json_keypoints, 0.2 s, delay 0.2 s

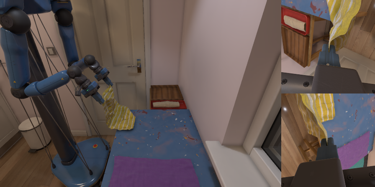R 391 -186 1043, 53 0 -85, 85 0 53, 2. L 390 49 1043, 53 0 -85, -85 -1 -53, 2. Base. Camera 692 -922 1504, -7 87 -48, 100 6 -5
{"right": {"points": [326.9, -185.8, 1144.5, 381.4, -186.1, 1037.0, 399.9, -186.1, 1048.6]}, "left": {"points": [325.7, 48.8, 1143.9, 380.6, 49.1, 1036.7, 399.0, 49.2, 1048.3]}, "base": [0.0, 0.0, 0.000]}

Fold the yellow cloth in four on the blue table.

{"right": {"points": [323.4, -185.9, 1112.4, 377.4, -186.2, 1004.7, 396.8, -186.1, 1016.8]}, "left": {"points": [321.9, 49.0, 1112.7, 376.3, 49.1, 1005.2, 395.7, 49.2, 1017.4]}, "base": [0.1, 0.0, 0.000]}
